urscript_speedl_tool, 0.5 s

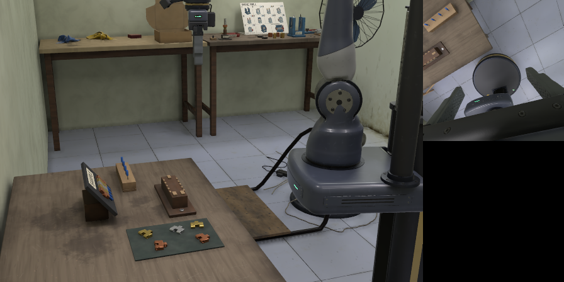R -37 206 1314, 0 100 0, -6 0 100, 110. Camera 490, 0 32 95, 100 0 0

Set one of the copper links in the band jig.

speedl(in_tool([0.019, -0.228, 0.093, -0.05, 0.15, -0.23]), a=5)
rq_move(0)
